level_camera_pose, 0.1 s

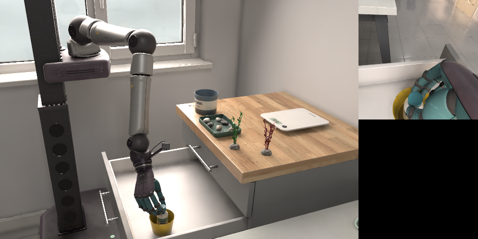R -57 726 913, 46 88 -9, -19 -1 -98, 21, tips 15 26 124, 21 62 126, 4 62 125, -12 56 122, -27 58 110. Camera 823, 0 40 92, 100 0 0
R486682478546588491481499402021t500500500i500500500m500500500r500500500l500500500

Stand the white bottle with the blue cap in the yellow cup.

R486681478546589491481500402031t500494500i500509500m500507500r500511500l499510500
